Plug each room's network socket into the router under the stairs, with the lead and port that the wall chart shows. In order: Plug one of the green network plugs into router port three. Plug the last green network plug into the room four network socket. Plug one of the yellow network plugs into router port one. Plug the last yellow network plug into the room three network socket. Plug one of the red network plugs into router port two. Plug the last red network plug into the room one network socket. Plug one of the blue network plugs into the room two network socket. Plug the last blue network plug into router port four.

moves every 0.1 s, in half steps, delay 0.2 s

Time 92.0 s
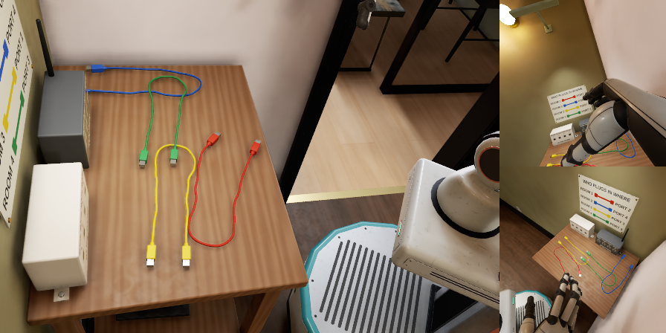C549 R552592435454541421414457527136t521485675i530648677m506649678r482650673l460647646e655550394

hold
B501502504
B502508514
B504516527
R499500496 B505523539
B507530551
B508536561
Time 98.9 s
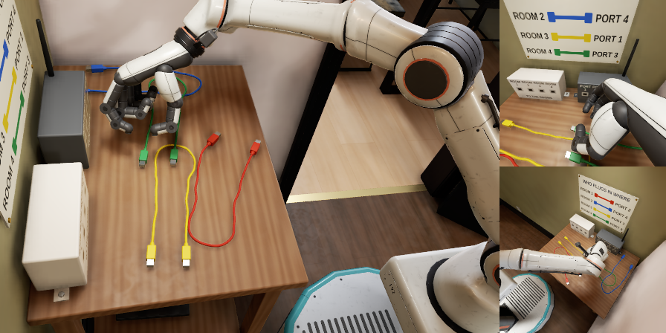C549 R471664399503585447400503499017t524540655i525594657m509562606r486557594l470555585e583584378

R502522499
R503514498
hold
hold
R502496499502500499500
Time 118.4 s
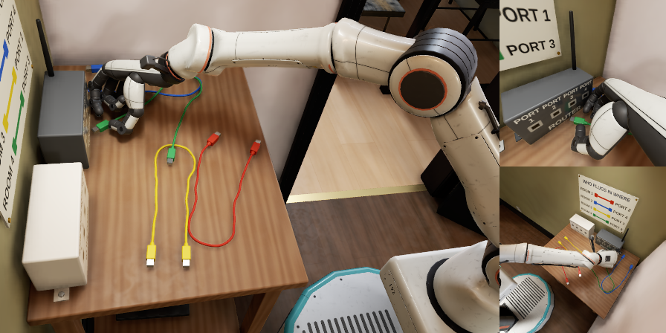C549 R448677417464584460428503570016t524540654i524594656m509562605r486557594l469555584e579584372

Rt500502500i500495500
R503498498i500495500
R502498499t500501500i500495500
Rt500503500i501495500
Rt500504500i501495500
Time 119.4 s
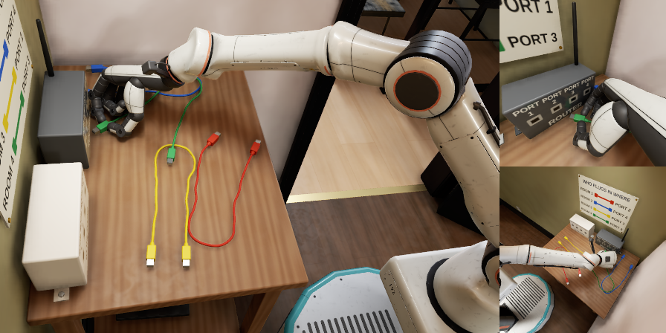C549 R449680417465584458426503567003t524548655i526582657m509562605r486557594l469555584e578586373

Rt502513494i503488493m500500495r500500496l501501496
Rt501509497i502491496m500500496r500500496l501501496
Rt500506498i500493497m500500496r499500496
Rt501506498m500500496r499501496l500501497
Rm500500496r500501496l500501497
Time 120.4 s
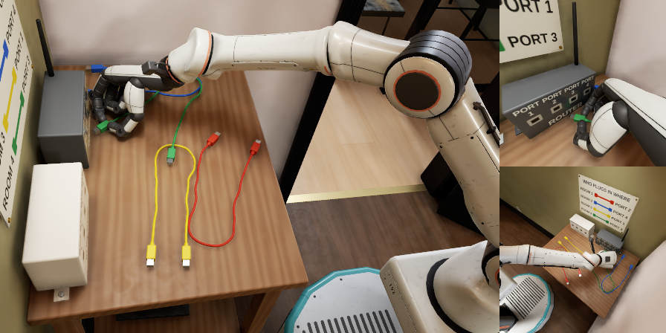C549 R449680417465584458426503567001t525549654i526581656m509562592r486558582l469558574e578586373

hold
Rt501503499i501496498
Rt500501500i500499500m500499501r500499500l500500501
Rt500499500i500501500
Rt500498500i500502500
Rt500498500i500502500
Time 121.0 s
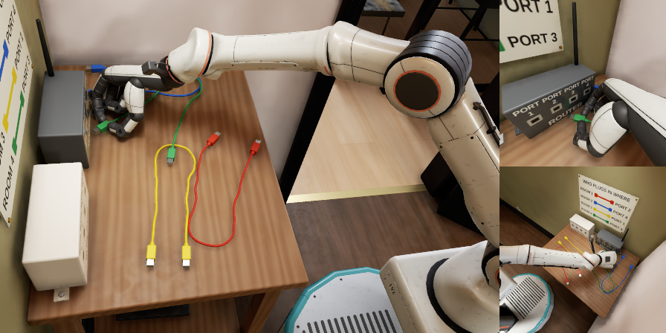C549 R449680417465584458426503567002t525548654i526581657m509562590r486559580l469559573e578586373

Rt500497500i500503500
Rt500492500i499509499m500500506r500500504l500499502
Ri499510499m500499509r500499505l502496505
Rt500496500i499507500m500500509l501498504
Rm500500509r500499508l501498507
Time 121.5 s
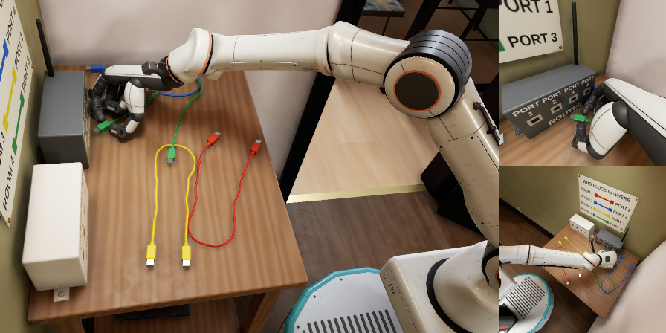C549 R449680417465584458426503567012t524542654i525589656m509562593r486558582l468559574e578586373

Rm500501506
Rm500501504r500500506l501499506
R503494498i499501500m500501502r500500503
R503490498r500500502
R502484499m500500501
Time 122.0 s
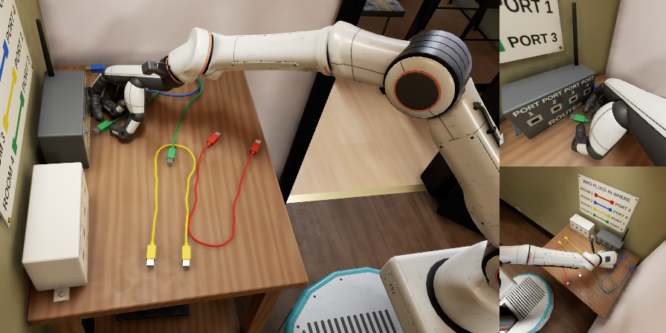C549 R449680417465584458426503567016t524540654i525593656m509562604r486557592l469555583e578586373

R502482499r500500501
R503486500
R503492500
R502496499
hold
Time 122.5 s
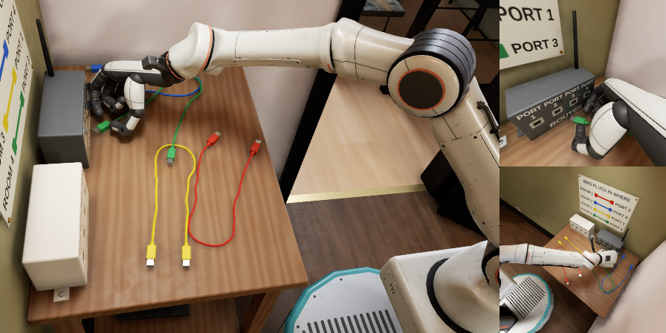C549 R449677417465584458426503567017t524540654i524594656m509562605r486557594l470555584e579584373

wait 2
R502508496502494499500t500505500i501495500
R502520493502492499500
R502518493500494500500i501495500
R501508494i501495500
Rt500501500i500495500
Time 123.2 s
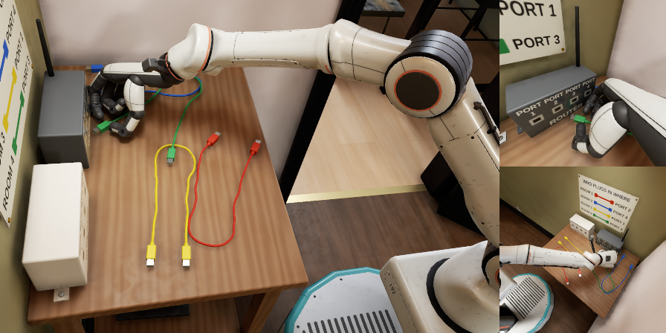C549 R449679416467585458424503565011t524544654i525591657m509562605r486557594l470555584e578586374

R502502496t500501500i500495500
Rt500503500i500495500
Rt500503500i501495500
Rt500504500
Rt500499500i500499500
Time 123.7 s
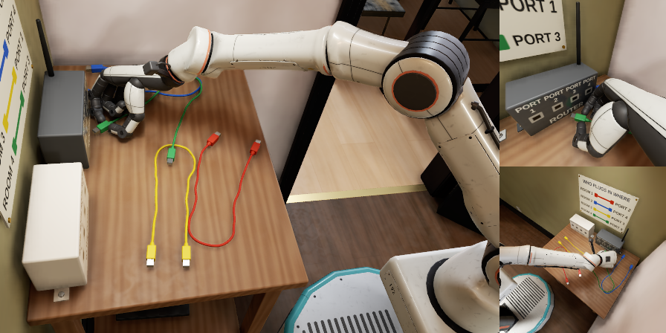C549 R449680416467584458423502564006t525546654i525584656m509562605r486557594l470555584e578586374

Rt500504498i500496498m500500498r500500498l500500499
Rt501510495i502490494m500499495r500500496l501500496
Rt502516493i503486492r500500496l501501496
Rt502514494m500500495r500500496l501501496
Rt501515494i502486493m500500495r500500496l501501496
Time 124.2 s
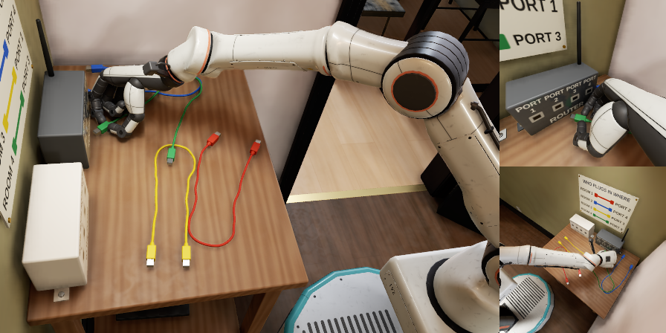C549 R449680416468585458423503564001t525549653i526581655m509561602r486557591l470555582e578586374

Rr500501496
Rm500500496r500501496l500501497
Rt502514494m500500496r500501496l500501497
hold
Rm500501496r500501496l500501497
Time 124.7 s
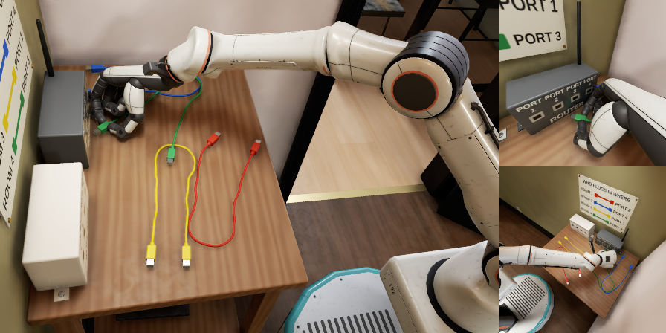C549 R449680416468584457423503564000t524550654i526581656m509561596r486558586l470557577e578586374

hold
R506494498500502497500
R510484500501506494500m500502498r499502498l500501499
R516470500501510492500t502513495i503487494l500501499
R518458501504514489500t502514494i503486493
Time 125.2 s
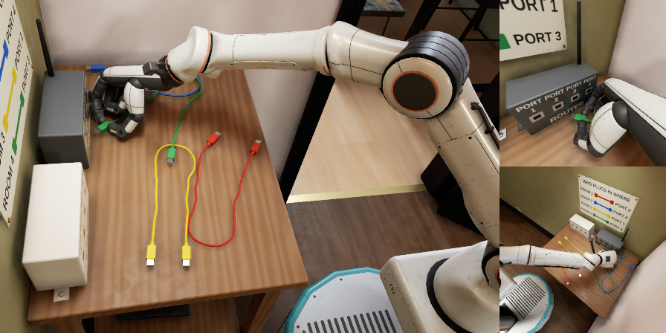C549 R449680416468585458424504565001t524550654i526581656m509563590r486559581l469558573e579585373

R518458501508520484500r500502499
R514464502509524483500i502485492
R508472501509528485500
R504478499511530489500
R503482498511532494500
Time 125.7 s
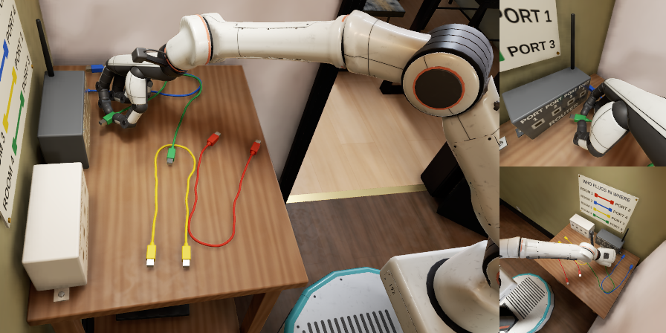C549 R453672417472589466435509576002t525550654i527581656m509564589r486561579l469559572e581579368

R504484499510534503500
R504486499507534509500
R502488499505530516500
R499494498502528519500
R493500495501524517500
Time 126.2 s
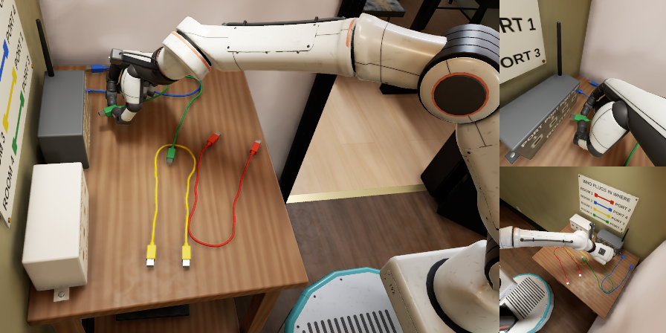C549 R454668418463591483464503593002t524550654i526581656m509564589r486561579l469559572e583574359

R491504495500520516500
R493504495500514513500
R496502495499508508500t502511496i502489494
R498498497t502506497i501493496m500500499r499500499l500500499
R500498500500500500500t501505498i500494497
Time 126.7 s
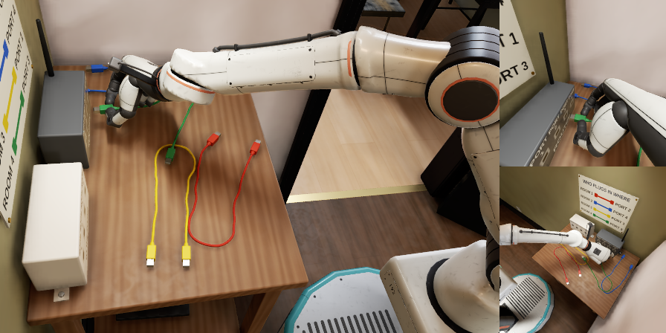C549 R451668418448585491481499598002t524550654i526581656m509564589r486562579l469559572e583573357

hold
Rl501500500
hold
hold
hold
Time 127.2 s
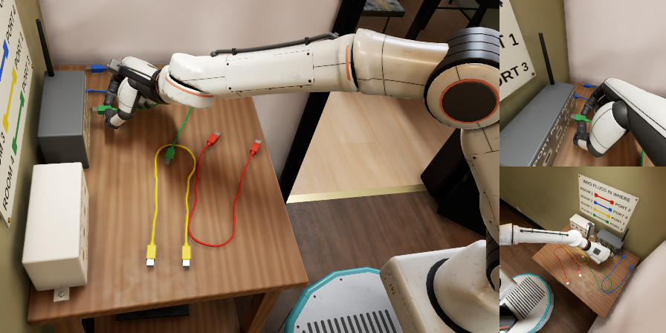C549 R450668417447584491482499598002t525549654i526581656m509564588r485561578l468560571e582573357

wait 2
R499496498
R495494497500502503500
R493496495
R495498497498500501500
R493498498
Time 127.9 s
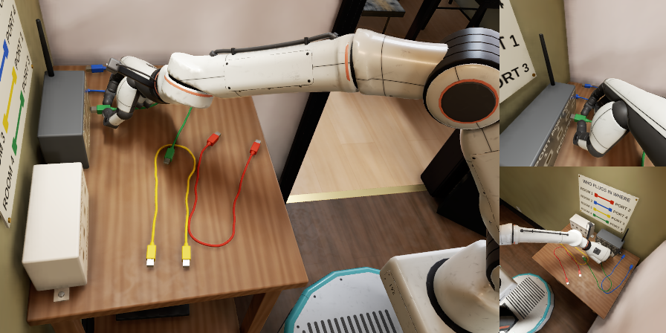C549 R449668417446584491482499598002t525549654i526581656m509564588r485561578l468560571e582574357

R493496498
R492496496
R492496496
R492498496t502507497i502493496m500500501r500500501l501500501
R491498495t502508497i502491495
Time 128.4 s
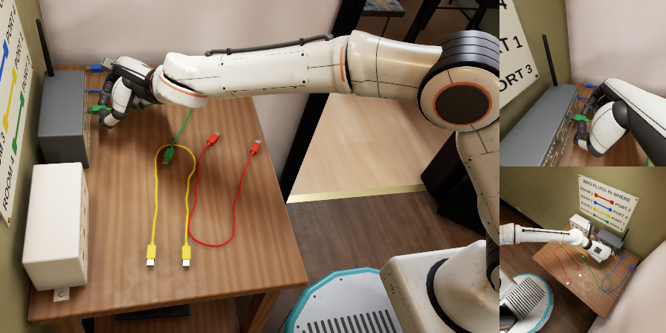C549 R447668417446584491483500598002t524549654i526581656m509564588r485561578l468560571e580575357

R491498495t502510496i502490494
R489498493t503511496i502488494
R487498493t503513495i502487493
R485498491t504514494i503485492
hold
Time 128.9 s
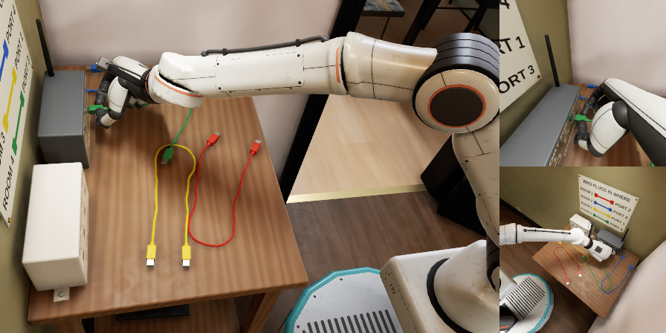C549 R446668416446584491483500598002t524550653i526581656m509564589r485561580l469560572e579576357

R492496493
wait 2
R495496494
R499496496
R502496496
R505496496
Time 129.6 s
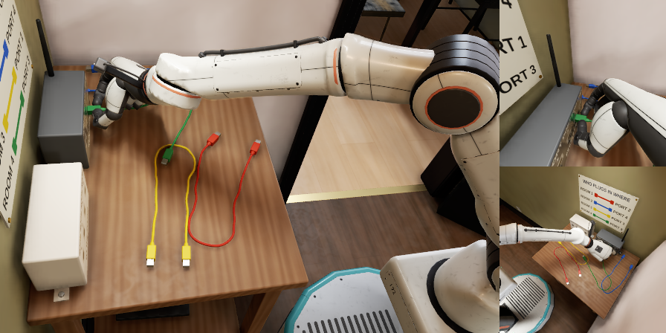C549 R445668416446583491483500598002t524550653i526581656m509564589r485561580l469560572e579577357

hold
hold
R500496497t502511496i502489494
R498496497t501504499i501496498
Rt500499500i500501500l500500501
Rt500498500l500500501
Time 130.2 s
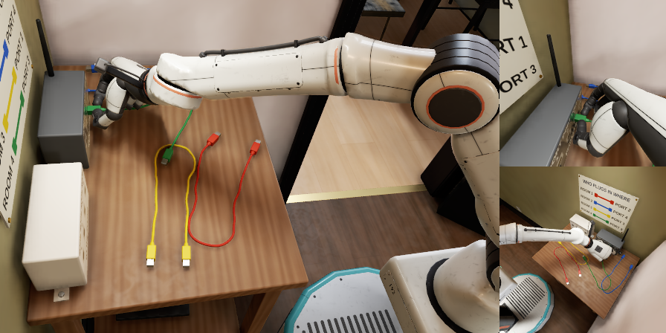C549 R445668416446584491482500598002t525550654i526581656m509564589r485561580l469560572e579576357

Rt500498500i499502500l501500500
R500498497t501498500i500502500l501500500
Rt501497500i500503500
hold
R504492499t500496500i499506500m500498507r500500504l500499502
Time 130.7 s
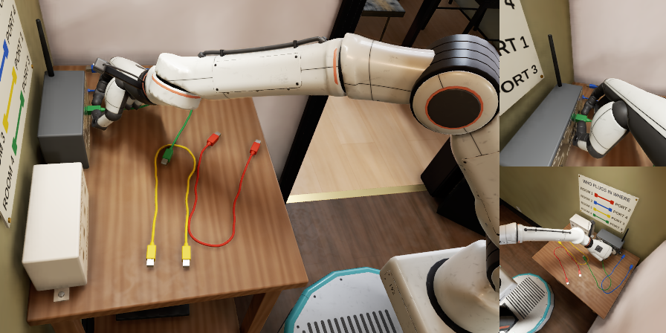C549 R445668416446584491482500598006t525547654i526584656m509564589r485561580l469560573e579577357

R507486499501498502500m500499508r500497508l501496505
R510476500502498503500t499498501m500499508r500498505l501497509
R516472500505496503500i499501500m500500508r500496506l501499505
R525472496507490502500m500499507r500497505l501500504
R535480493507482502500m500499506l501500502
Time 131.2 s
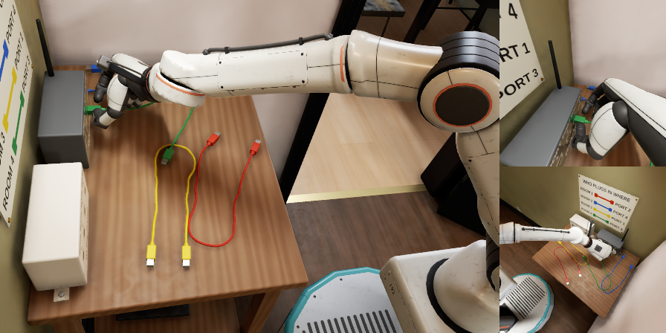C549 R446665416445583491481498598013t525542654i525590656m509563598r486559586l469556579e580575356

R544490488510476503500m500500503r500500503l500500502
R552500485508472501500r500501502l500500502
R555506479506468501500m499500501r500501502
R556508481504466502500r500501502l501499502
R558510480503466500500
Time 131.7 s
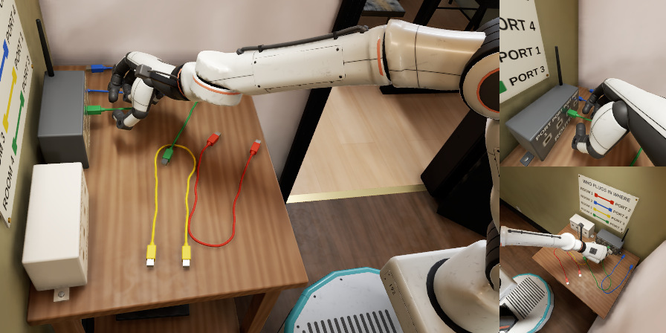C549 R456662412446583486461490592013t524542655i525591656m509562605r486556592l469556583e590567356

R559510479502468499500
R558512480498468497500
R558514480496466495500
R556514481495468494500
R552512482495468491500
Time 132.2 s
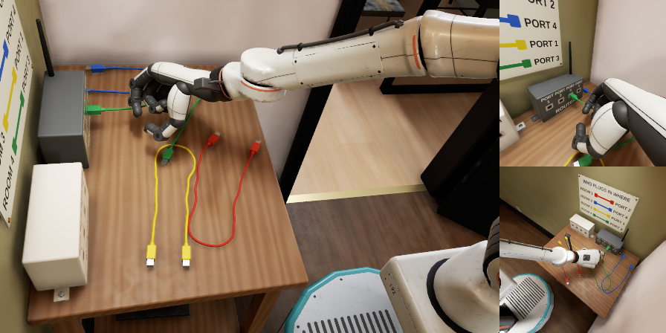C549 R473665406454584471433489573012t524542655i525591656m508562605r486557594l470555585e602561358

R543520487494468489500
R534528491494470489500
R519536495494472489500
R509534498495476491500
R504530502497484492500
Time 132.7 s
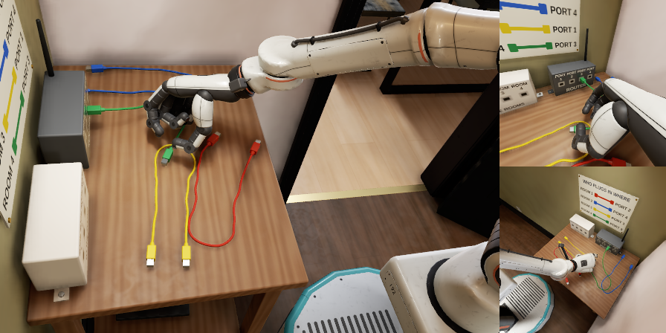C549 R484671401472585456415498552012t524542655i525591656m508562605r486557594l470555585e602563363

R501518502498490494500
hold
hold
R502498499
hold
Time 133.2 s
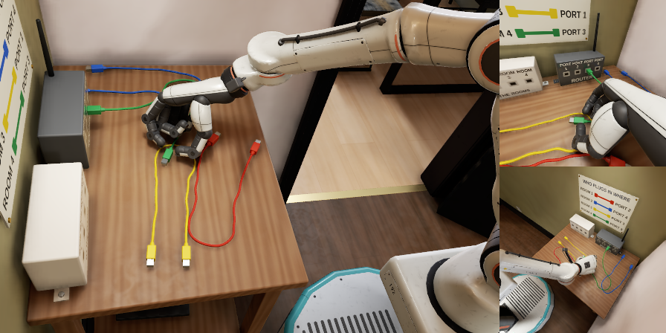C549 R485676401480586452410503544012t524542655i525591656m508562605r486557594l470555585e598566367

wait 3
R500508497t500503500i500497500
R498516497501498502500t500505500i501495500
R499514498
R502506499t500503500i501495500
Rt500502500i500495500
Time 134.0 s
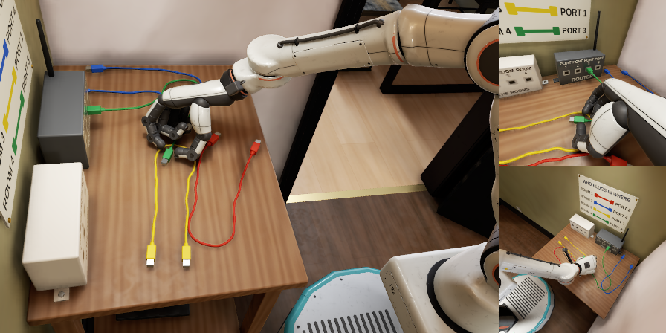C549 R485678401480586453410503544009t524545655i525589657m508561605r486557594l470555585e597567368

R503502498t500502500
Rt500503500i499501500
Rt500504500
Rt500502498i500497499
Rt501507496i502490497m500500496r500501496l501501497
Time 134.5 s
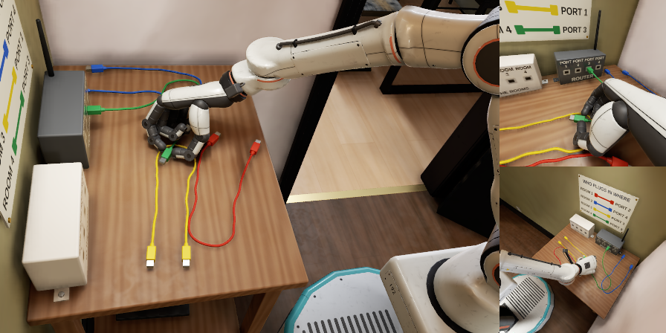C549 R484679401479586453410502544003t525549655i525585656m508561605r486557594l470555585e597567368

Rt502512493i503484493r500500496l501501496
Rt502514493i503484492m501500495r500500496
Ri502485493m501500495r500500496l501501496
Rr500500496
Rt501515493m500500496r500501496l501501497
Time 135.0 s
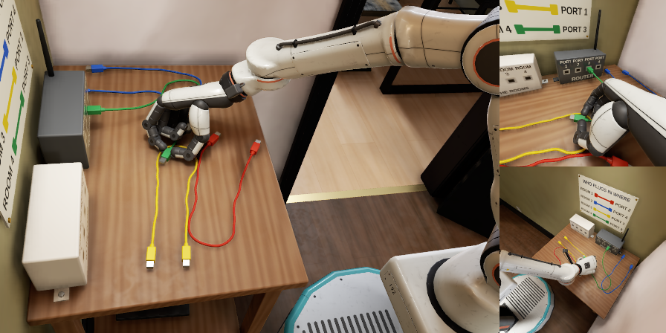C549 R485679401479586453410502544000t525551654i526582656m509561600r486557589l470556581e597568368

Rm500500496r500501496l500501497
hold
Ri503484492m500500496r500501496l500501497
R503500498
R502494496500506500500m500501497r499501497l500501497
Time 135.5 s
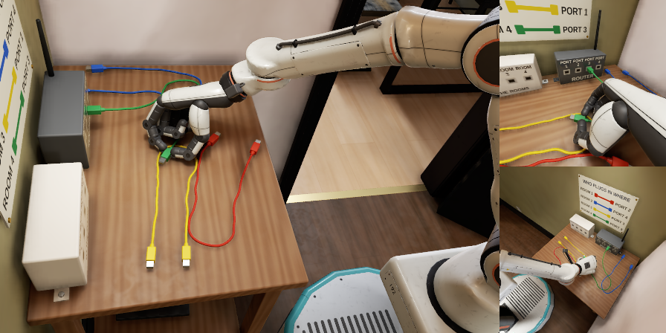C549 R484679401479586453410502544000t525551654i526582656m509562594r486558584l470558576e597567368

R501484492500512503500
R498470484501520504500m500502498r499502498
R494462477502526503500
R488462466504532505500
R481468454502534506500
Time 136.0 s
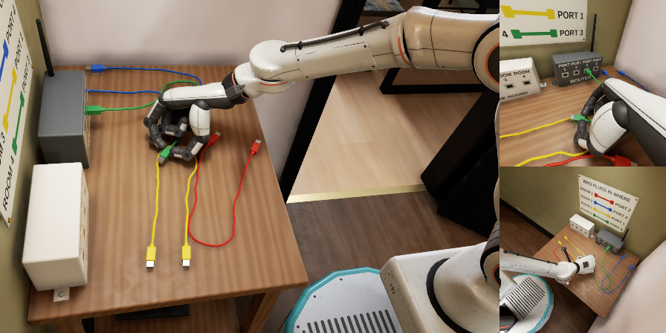C549 R484676400474585455414501551000t525551654i526582656m509563590r486559580l469559573e599564364

R475478443502534503500
R472484438501534502500
R471488434501534502500
R471490434501532502500
R469488435501532502500
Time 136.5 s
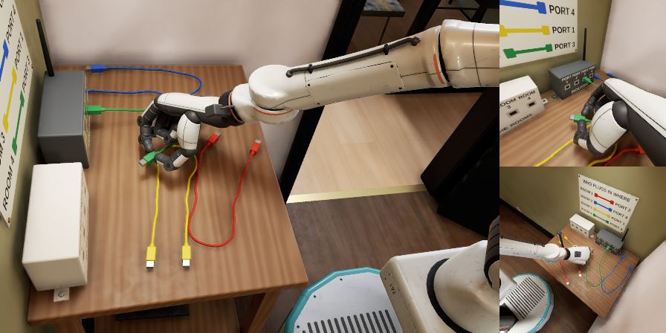C549 R476669387457585469437497578001t525551654i526582656m509564589r486560580l469559572e605557349

R469490438501532502500
R470494442500532500500
R469496448498534501500
R472500461497532500500
R477504475499528498500
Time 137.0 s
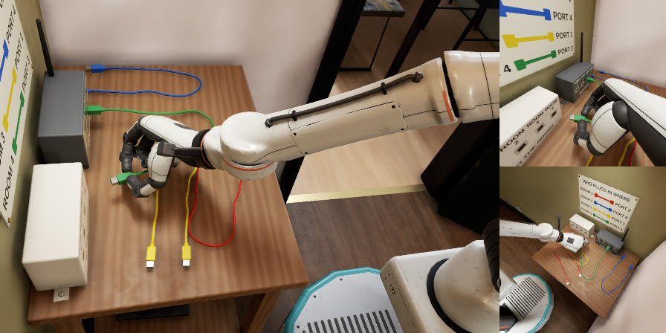C549 R468667372450585483461496592001t525551654i526582656m509564589r486560580l469559572e602558341

R484504487499522498500
R492502493497514500500
R497500500
hold
R501500502500500500500
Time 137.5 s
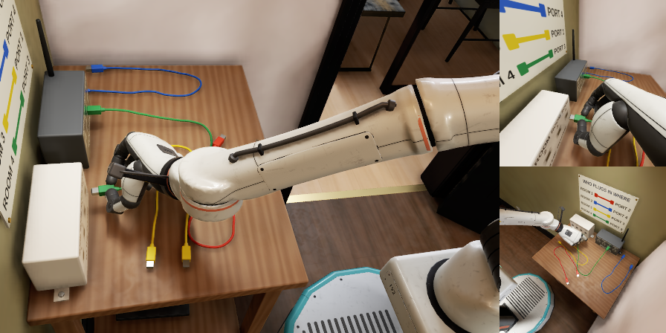C549 R462667366447585494485498599001t525551654i526582656m509564589r486560580l469559572e593562336

hold
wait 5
R501498502
hold
hold
R503498500
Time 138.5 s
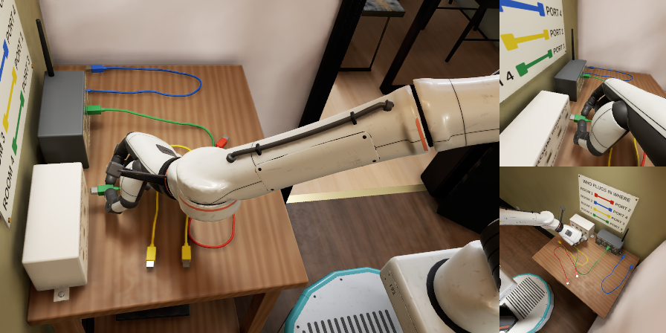C549 R462668367447585494485498599001t525551654i526582656m509564589r486560580l469559572e593562336

hold
R501498502500502500500
R497498500497504500500
R493496498496506501500
R492494499497506500500
R493496498
R493498498
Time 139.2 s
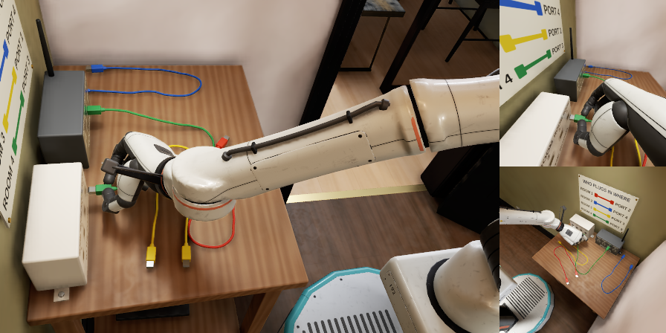C549 R461668366447585494489500599001t525551654i526582656m509564589r486560580l469559572e592563336

R493498498
R492498499
R492498499
R490498497
R489498496
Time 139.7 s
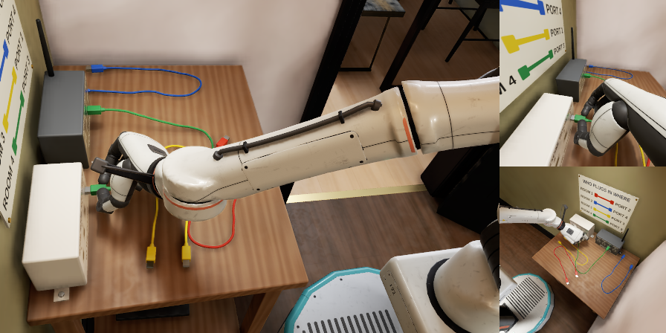C549 R458668366448585494489500599001t524551654i526582656m509564589r486560580l469559572e590564336

R491498495
R488498494
R485498494
R485500494
R491500495
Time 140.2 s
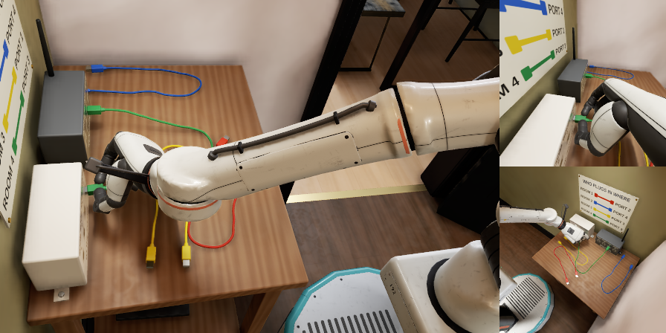C549 R457667366447585494490500599001t523551654i526582656m509564589r486560580l469559572e589565336

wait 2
R491500495
R489500493t505515493r500501499
hold
R487500493
Rt504515493
hold
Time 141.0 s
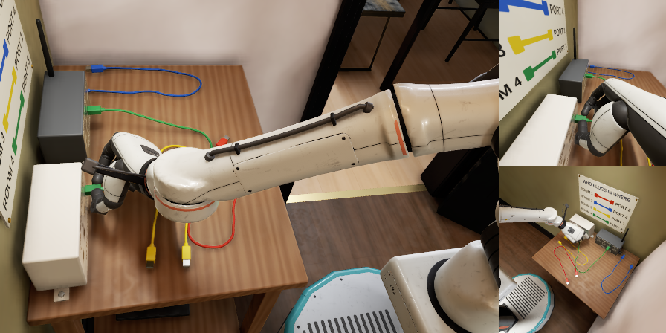C549 R456668365447585494490500599001t523551654i526582656m509564589r486561579l469559572e588566335

hold
R493498495
R499498496
R503500498500498500500
R507500499
hold
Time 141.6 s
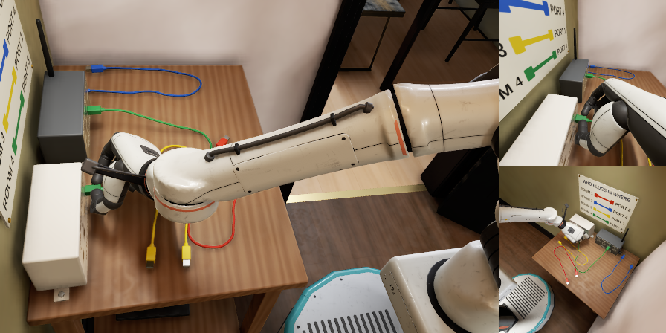C549 R456667365447585494490500599001t523551654i526582657m509564589r486561579l469559572e588565335

hold
Rt501512495i502488494
R500498497t501504498i501496498
Rt500499500i500501500
Rt500498500
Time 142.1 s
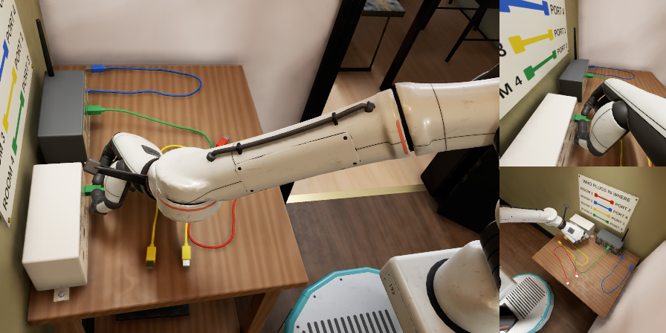C549 R456668365447585494489501599001t524551654i526582657m509564589r486561579l469559572e589565335

Rt500498500i500502500
Rt500497500i500502500
Rt500497500i499503500
hold
R503494500t500493500i499508499m500499506r500499502l500500504
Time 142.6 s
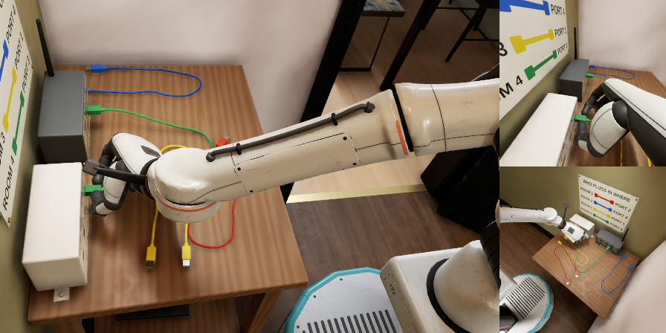C549 R456668365447585494489500599006t524547654i525586657m509564589r486561579l469559572e589565335

R506486501500498503500t500493501i499507500m500498510r500497509l500499505
R511476501501496504500m500497511r500498506l502495506
R516472500502492503500m499500508r500499504l501497507
R519472495502486503500m499500506r500498505l500500504
R522478493504480502500l500501504
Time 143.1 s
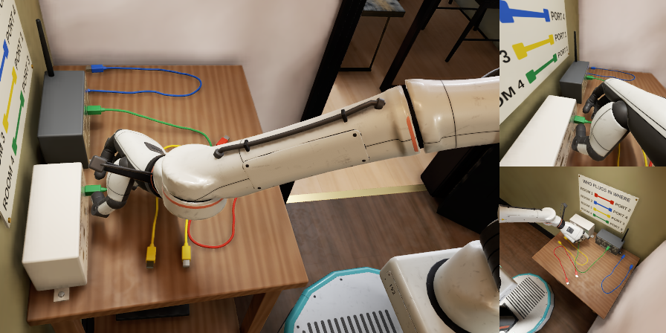C549 R458663365446584493485499599016t524540655i524594657m509561601r486558586l470555579e593563336

R526488487504472502500m500500503r500498504
R529496482504466499500r500500503
R531502478504464499500l501499501
R531502478504462499500r500501502l501499501
R531502478503464500500l501499501
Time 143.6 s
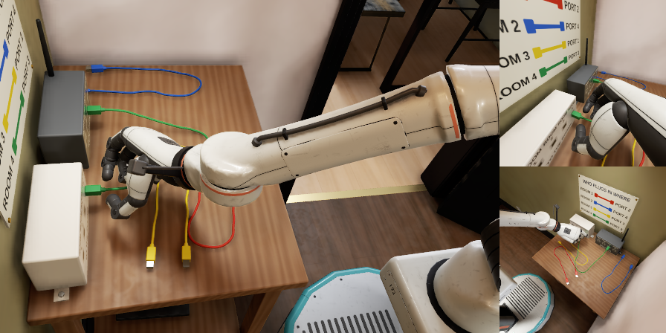C549 R464661361448584483463495593017t524540655i524594657m509561605r486556592l469556583e601558337

R530502479502464499500l500500501
R530504479502464499500
R530502479502464499500
R533504477500464497500
R528502478500464500500
